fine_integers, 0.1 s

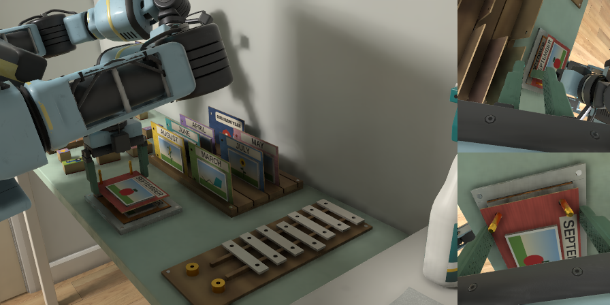R 377 57 825, 1 0 -100, 100 1 1, 103. L 549 81 993, -32 -55 -77, -87 -16 47, 24. Base. Camera 40 -853 1278, 52 76 -39, 81 -58 -5
37691,5698,82519,22002,22333,103,10298,54945,8066,99265,19797,-14468,1004,2391,0,0,0

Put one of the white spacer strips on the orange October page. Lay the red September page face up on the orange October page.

37686,5686,80959,22004,22329,113,9734,54946,8068,99260,19799,-14467,998,2391,-10,-5,0
